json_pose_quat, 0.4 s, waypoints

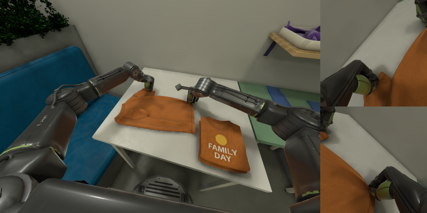R 579 -98 16, 0 1 -100, 100 0 0, 0, tips 15 40 125, 22 52 126, 4 49 125, -13 46 122, -27 48 109. L 649 165 15, 0 0 -100, -88 47 -1, 0, tips 14 -38 125, 22 -51 126, 2 -48 125, -12 -47 122, -28 -49 109. Base. Head 9 49. Camera 99 12 492, 65 10 -75, 15 -99 0
{"right": {"position": [0.579, -0.098, 0.016], "rotation": [0.003, -0.707, -0.708, -0.006], "gripper": 0.000, "thumb": [0.015, 0.040, 0.125], "index": [0.022, 0.052, 0.126], "middle": [0.004, 0.049, 0.125], "ring": [-0.013, 0.046, 0.122], "little": [-0.027, 0.048, 0.109]}, "left": {"position": [0.649, 0.165, 0.015], "rotation": [0.001, -0.513, 0.858, -0.003], "gripper": 0.000, "thumb": [0.014, -0.038, 0.125], "index": [0.022, -0.051, 0.126], "middle": [0.002, -0.048, 0.125], "ring": [-0.012, -0.047, 0.122], "little": [-0.028, -0.049, 0.109]}, "base": [0.000, 0.000, 0.000], "head": [0.149, 0.851]}

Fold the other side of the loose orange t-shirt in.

{"right": {"position": [0.582, -0.097, 0.018], "rotation": [0.002, -0.703, -0.711, -0.007], "thumb": [0.020, 0.077, 0.104], "index": [0.019, 0.028, 0.115], "middle": [0.005, 0.038, 0.120]}, "left": {"position": [0.651, 0.167, 0.016], "rotation": [-0.001, -0.515, 0.857, -0.005], "thumb": [0.020, -0.076, 0.105], "index": [0.018, -0.029, 0.115], "middle": [0.005, -0.039, 0.120], "little": [-0.028, -0.050, 0.109]}, "head": [0.150, 0.851]}
